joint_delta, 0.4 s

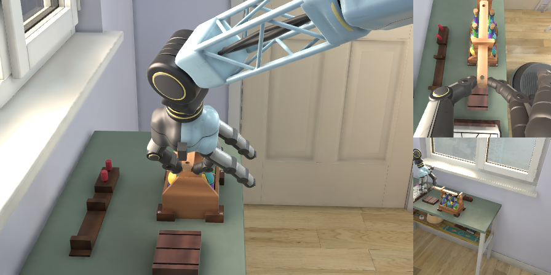R joints -57 69 -66 108 45 43 157, 688 -18 177, 3 -51 -86, -100 0 -3, 17, tips 0 -21 175, 30 117 163, 0 19 178, -30 116 164. Torso joints 582. Base. Camera 605 906 670, 5 -90 -42, -100 -5 1

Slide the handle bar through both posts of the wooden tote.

R512496502504502490487485t500511496i500487509m500483493r500487509 B500500500
